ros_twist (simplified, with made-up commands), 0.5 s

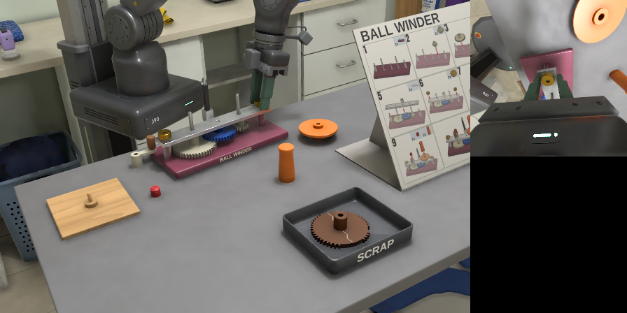R 504 -44 78, -8 -20 -98, 92 -39 0, 33. Camera 1176 -895 543, -58 65 -48, 77 63 -7

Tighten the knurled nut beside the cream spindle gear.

twist: {linear: {x: 0.008, y: 0.000, z: 0.000}, angular: {x: 0.00, y: 0.00, z: 1.97}}
gripper: {position: 0.033}
